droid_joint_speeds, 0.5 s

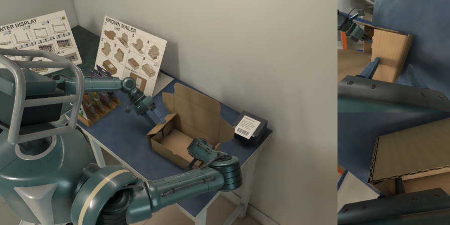R joints 84 33 -124 87 48 -42 83, 564 -198 23, 49 -1 -87, 0 100 -1, 9. L joints 66 31 -87 64 125 -53 11, 551 74 88, 1 -74 -67, -1 67 -74, 76. Torso joints 452. Base. Camera -162 -605 1158, 53 45 -72, 62 -79 -4

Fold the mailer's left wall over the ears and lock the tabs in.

[0.00, 0.00, 0.00, 0.00, 0.00, 0.00, 0.00, 0.94, 0.43, -0.37, -0.57, 0.02, -0.42, 0.03, 0.78, 0.46, -0.001, 0.000, 0.000, 0.000]
